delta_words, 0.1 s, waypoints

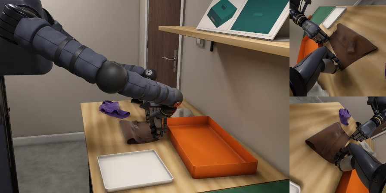R 60 498 1099, 1 100 -1, -38 1 92, 0, tips 15 44 121, 21 56 124, 4 55 124, -12 53 121, -28 56 109. L 25 499 1295, 0 100 1, -8 -1 100, 0, tips 15 -41 124, 16 -55 126, 7 -44 74, -10 -40 66, -21 -39 60. Base. Camera 520, 1 28 96, 100 -2 0

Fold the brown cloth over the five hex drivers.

R right 0 tipaway 0t501500500i500499499m500501500r500502500l500501500 L down 1 tipaway 0 open 3t500510500i499492499m500500500r500500500l500500500 B500500501
